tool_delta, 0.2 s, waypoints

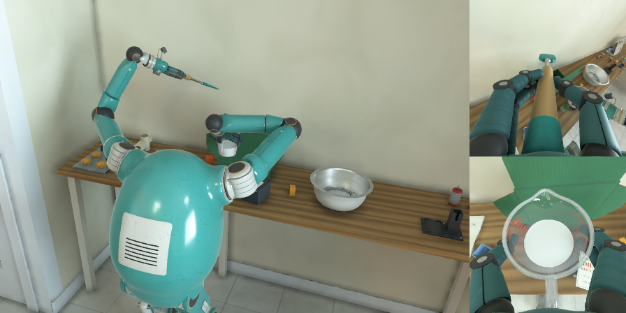R -8 774 1698, 22 65 73, 96 -1 -29, 94, tips 0 -56 146, 12 57 147, -12 54 147. L -226 524 1853, 79 46 41, 55 -22 -81, 11, tips 0 15 145, 12 -14 146, -12 -13 146. Base. Camera 1027, 2 45 89, 100 -3 0

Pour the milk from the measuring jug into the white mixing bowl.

R501500498500500500485t500536496i500471499m500471498 L500501499500500500490t500470482i500530482m500522490 B499491499
